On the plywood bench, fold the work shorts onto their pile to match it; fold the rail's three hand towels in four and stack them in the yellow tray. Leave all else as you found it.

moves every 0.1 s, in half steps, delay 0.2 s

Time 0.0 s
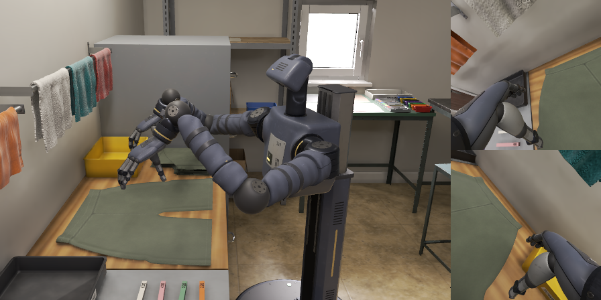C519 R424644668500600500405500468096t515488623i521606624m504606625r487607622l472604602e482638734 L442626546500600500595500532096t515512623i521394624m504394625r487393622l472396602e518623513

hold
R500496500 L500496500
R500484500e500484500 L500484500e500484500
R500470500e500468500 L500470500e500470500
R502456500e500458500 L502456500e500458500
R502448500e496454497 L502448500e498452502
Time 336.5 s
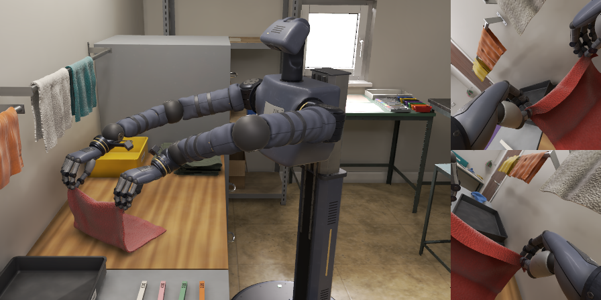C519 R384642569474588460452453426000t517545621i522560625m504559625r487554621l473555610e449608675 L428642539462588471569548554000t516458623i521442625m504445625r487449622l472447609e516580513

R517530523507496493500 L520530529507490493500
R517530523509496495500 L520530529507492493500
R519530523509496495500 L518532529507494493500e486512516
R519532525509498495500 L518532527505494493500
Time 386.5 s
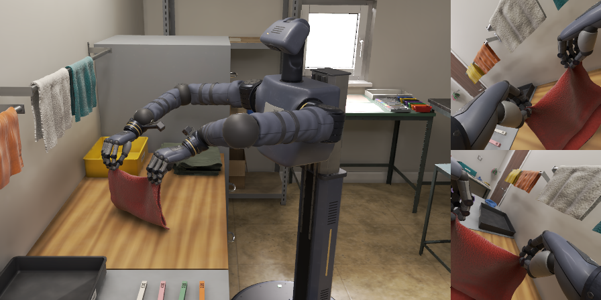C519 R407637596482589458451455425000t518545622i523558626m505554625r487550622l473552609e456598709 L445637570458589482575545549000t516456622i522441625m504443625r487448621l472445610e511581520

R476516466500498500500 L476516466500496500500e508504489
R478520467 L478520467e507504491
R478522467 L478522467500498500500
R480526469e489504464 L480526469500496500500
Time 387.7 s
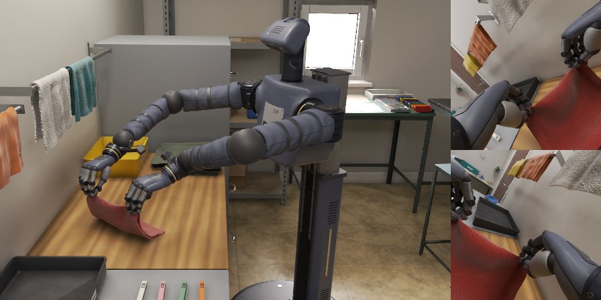C519 R394654576483589458454455424000t518545622i523558626m505554625r487550622l473552609e448602684 L431654551459589479571545554000t515456622i522441625m504443625r487448621l472445610e514591515

R481536477 L483534477500498500500
R483538477500498500500 L485534478500498500500
R485536478 L487536478500498500500
R485536478 L487538478500498500500
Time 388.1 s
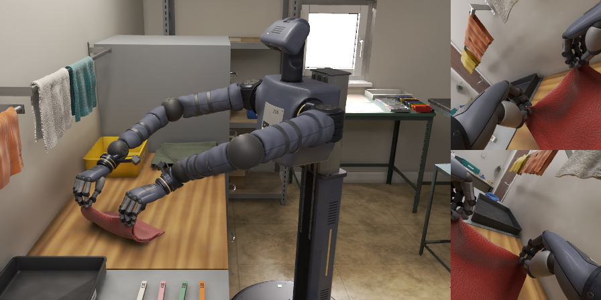C519 R390661571484589457455455423000t518545622i523558626m505554625r487550622l473552609e449610676 L427661546460589478570545555000t515456622i522441625m504443625r487448621l472445610e513594516

R485536478 L485538478e495520509
R487538480500498500500 L487538480500498500500e495516509
R486538482 L486536482
R488532484 L490530486
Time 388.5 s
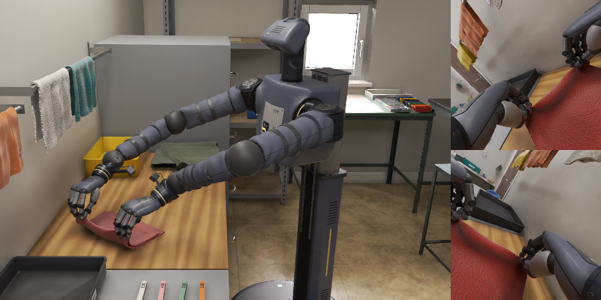C519 R387669566484589457456455423000t518545622i523558626m505554625r487550622l473552609e453620666 L424669541460589478569545556000t515456622i522442625m504443625r487448621l472445610e513599517

R493522489 L493520489
R497510495 L499512494500498500500
hold
R500500500
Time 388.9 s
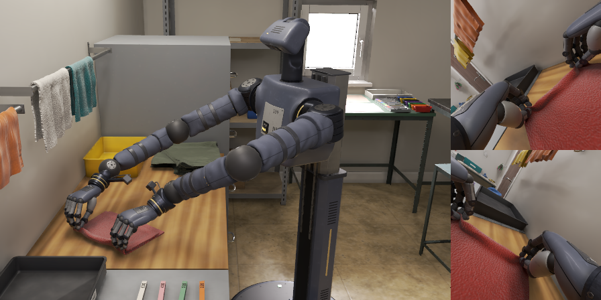C519 R385674564485589457456455423000t518545622i523558626m505554625r487550622l473552609e455624660 L423674539461589477569545557000t515456622i522442625m504443625r487448621l472445610e513602518

hold
Rt501523489 Lt503479490i498517494m500507497
Rt500517493i497486495m500495498r500501500l500502500 Lt502483493i498515495m500506498
R500498500500498500500t498502499i498495498m500501499r500506500l499506500 L498498500t502484493i499514495m500505498
Rt497491502i498499499m500504500r500508500l500505500 L498498498t502490496i500510496m500504498r500498500l500499500
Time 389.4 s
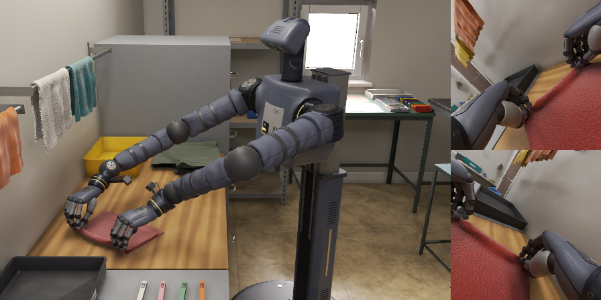C519 R385674564484589457456455423000t518545622i523558626m505554625r487550622l473552609e455624659 L423674539461589477569545557000t515456622i521442626m504443625r487448621l472445610e512602519

R498500498t498489502i499500499m500505500r500507500l500507500 Lt501500499i500504498m500501499r500495500l500496500
Rt498490502 Lt500508502i500500499m500499500r500493500l500494500
Rt499495501 L500500500t500509502m501498500
Rt500499500 Lt500508502
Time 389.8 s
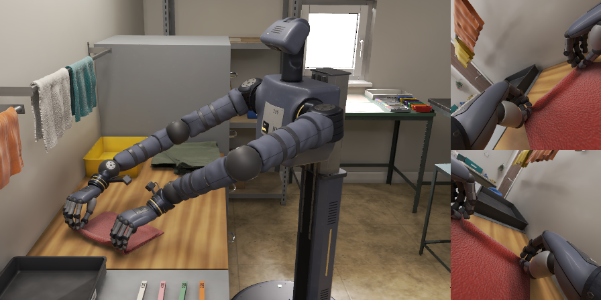C519 R385674564485589457456455422007t515537624i521558625m504558625r487558622l473559609e456625658 L423674538461589477569545557000t515458622i521442625m503443625r487445621l472443609e513602518

Rt500498500i500503500m500502500r500503500l500503500 Lt500507501i500497501m500496501r500496500l500496500
L500500500t500503500m500497500
hold
hold
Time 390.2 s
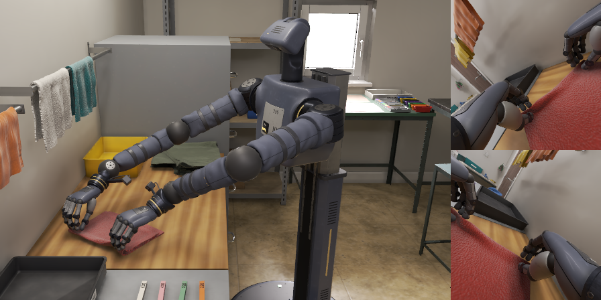C519 R385674564485589457456455422012t515533624i521560625m504560625r487560622l473563609e456625658 L422674538461589477569545557013t515467625i521440625m504440625r487439621l472438610e512602519

Rt500497500i500503500m500504500r500503500l500503500 Lt500503500i500497499m500497500r500497500l500497500
hold
hold
Rr500501500
Rt500497500i500503500m500503500r500503500l500503500 Lt500503500i500496500m500497500r500497500l500497500
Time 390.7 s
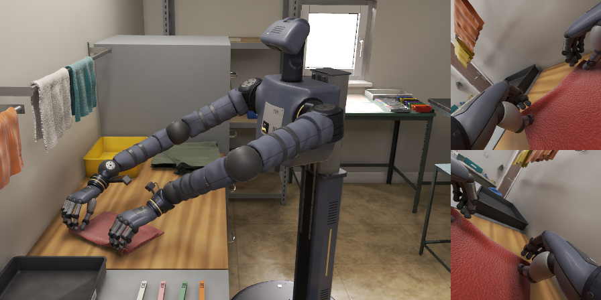C519 R385674564485589457456455422020t515530624i521564625m504565625r487564622l473567609e456624658 L422674538461589477569545557019t515470624i521436625m504436625r487435621l472434610e512602519

Rr500503500
hold
hold
R500498500t500496500i500503500m500503500r500503500l500503500 L500496500t501504500i500497500m500497500r500497500l500497500
